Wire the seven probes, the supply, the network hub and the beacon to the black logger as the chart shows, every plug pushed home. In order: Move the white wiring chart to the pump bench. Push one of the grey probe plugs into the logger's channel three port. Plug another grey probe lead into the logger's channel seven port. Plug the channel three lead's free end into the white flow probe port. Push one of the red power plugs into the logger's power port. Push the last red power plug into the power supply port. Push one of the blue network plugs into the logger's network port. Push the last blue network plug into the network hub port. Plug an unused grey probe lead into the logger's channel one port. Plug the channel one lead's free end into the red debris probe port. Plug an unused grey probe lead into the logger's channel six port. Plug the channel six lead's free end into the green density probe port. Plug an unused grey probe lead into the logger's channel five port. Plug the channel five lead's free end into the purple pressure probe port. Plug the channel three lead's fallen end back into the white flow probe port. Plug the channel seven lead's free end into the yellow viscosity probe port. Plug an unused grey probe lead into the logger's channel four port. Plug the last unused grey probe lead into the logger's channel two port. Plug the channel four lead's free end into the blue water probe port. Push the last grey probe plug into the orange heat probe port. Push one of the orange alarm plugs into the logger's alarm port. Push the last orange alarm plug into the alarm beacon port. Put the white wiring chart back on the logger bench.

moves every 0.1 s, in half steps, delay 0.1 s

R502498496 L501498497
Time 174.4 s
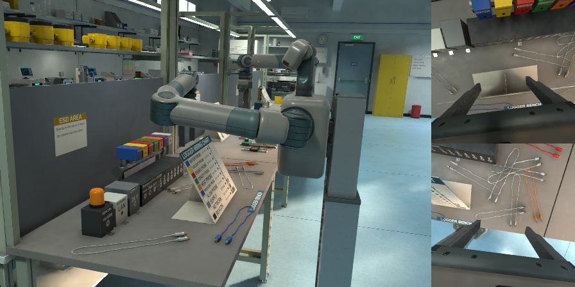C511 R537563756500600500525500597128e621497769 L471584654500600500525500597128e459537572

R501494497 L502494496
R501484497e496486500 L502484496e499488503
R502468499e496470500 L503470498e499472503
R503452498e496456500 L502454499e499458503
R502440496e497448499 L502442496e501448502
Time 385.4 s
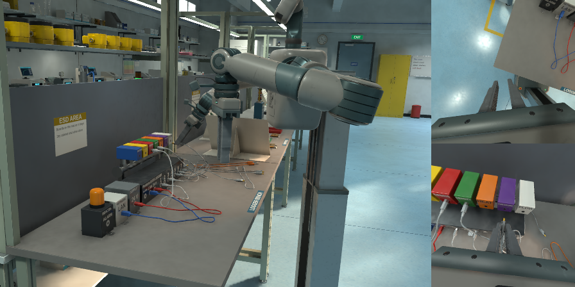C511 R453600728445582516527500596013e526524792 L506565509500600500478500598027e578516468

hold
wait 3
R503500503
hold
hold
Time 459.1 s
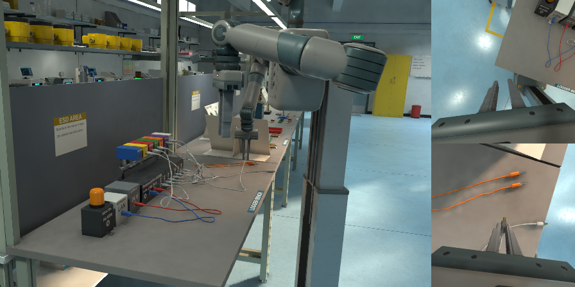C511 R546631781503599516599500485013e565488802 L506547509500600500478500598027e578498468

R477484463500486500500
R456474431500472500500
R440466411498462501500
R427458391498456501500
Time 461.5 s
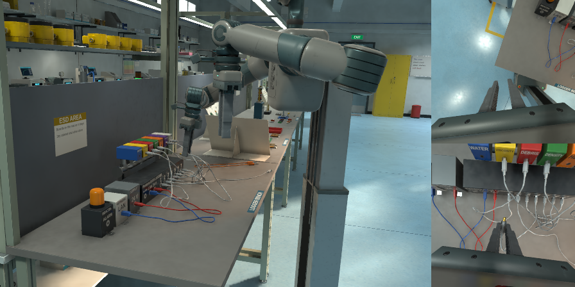C511 R466599662487599506533499594013e488542744 L506547508500600500478500598027e578499468

R365490462499490504500e455466448
R378500479499494504500e464470460
R397512493
R421518507
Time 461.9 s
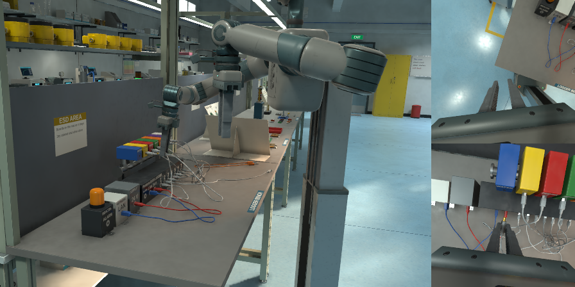C511 R443599655486599505527499596013e479536733 L506547508500600500478500598027e578499468

R442520514
R466514513
R488506508499498502500
hold
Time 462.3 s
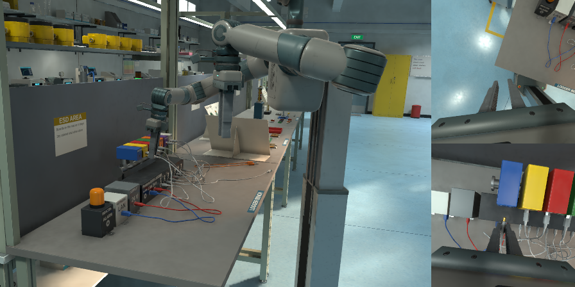C511 R433602656485599504527500596013e477536731 L506547509500600500478500598027e578499468

hold
hold
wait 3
R502498506
hold
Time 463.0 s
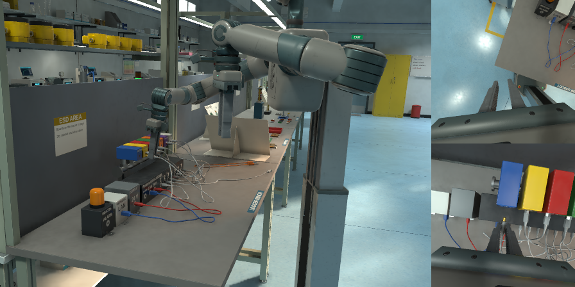C511 R433602656484599504526500596013e478536732 L506547508500600500478500598027e578499468

R503498503
hold
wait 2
R488498503
R475498507
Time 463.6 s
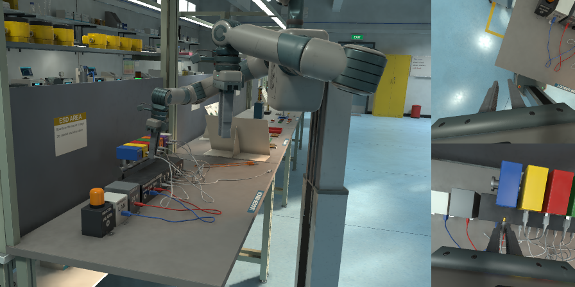C511 R433602657484599504527500596013e478536732 L506547508500600500478500598027e578499468

R467498507
R469500508
R473498507
R477498508
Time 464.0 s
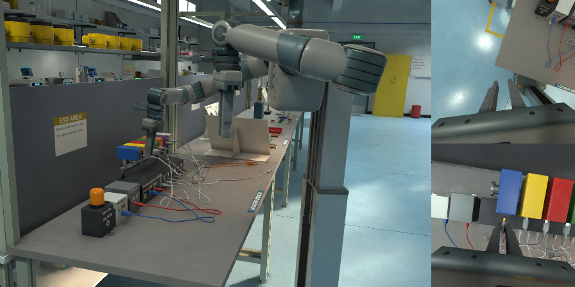C511 R428602657485599504527500596013e477535731 L506547508500600500478500598027e578499468

R481496507
R482496509
R478498510
R475498509
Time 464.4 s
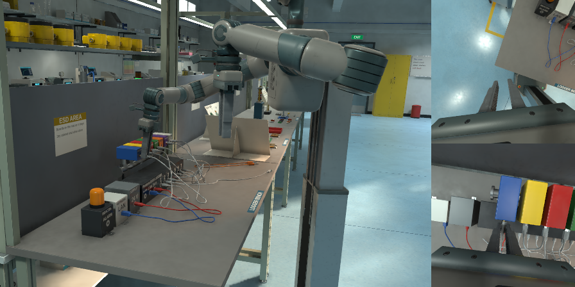C511 R425602658485599504526500596013e476534730 L506547508500600500478500598027e578499468

R477498508501502504500
hold
hold
R489498507
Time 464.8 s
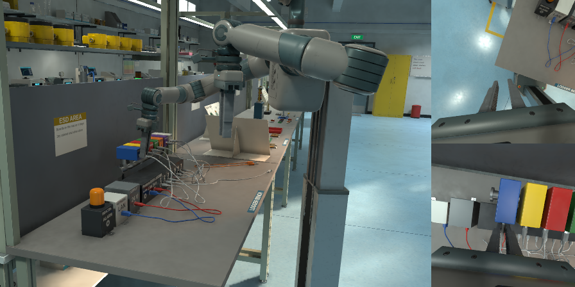C511 R424602659486599504527500596013e476534729 L506547508500600500478500598027e578499468

R495498505501500504514
hold
hold
hold
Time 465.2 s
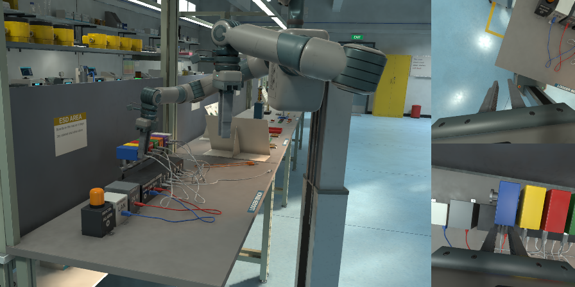C511 R422602659485599505527499596027e476534729 L505547508500600500478500598027e577498468

hold
hold
hold
hold
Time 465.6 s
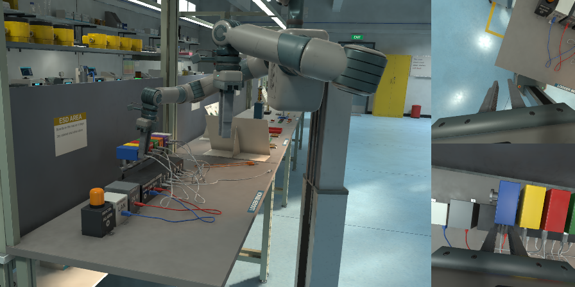C511 R423602659485599505527500596027e476534729 L506547508500600500478500598027e578499468

R504480501
R510460499e493480504
R524444496e491474506
R541444491e494478508
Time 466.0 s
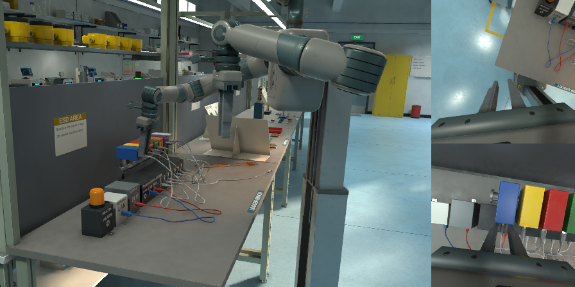C511 R423599659485599505527500596027e475533730 L506547508500600500478500598027e578499468

R572456484e500492508
R601470483500496500500
R618488499500482500500
R618500524501468502500
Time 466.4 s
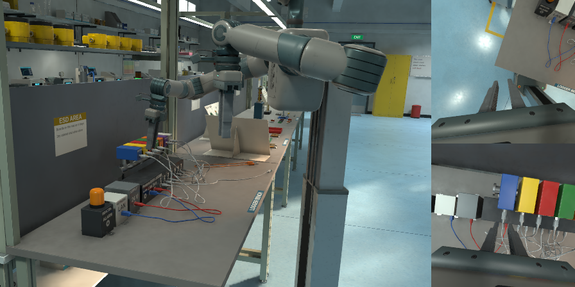C511 R434591656484599504526500597027e475530732 L506547508500600500478500598027e578499468

R610512555501450504500
R605520579501436504500
R600524593499428504500e576482628
R601526597499424504500
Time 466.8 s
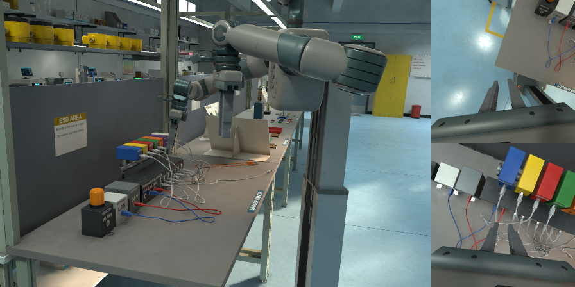C511 R454592663480598500499500600027e484532746 L506547508500600500478500598027e578499468

R601526597497424505500
R602524594497424505500
R602524594497426505500
R602524592495426505500
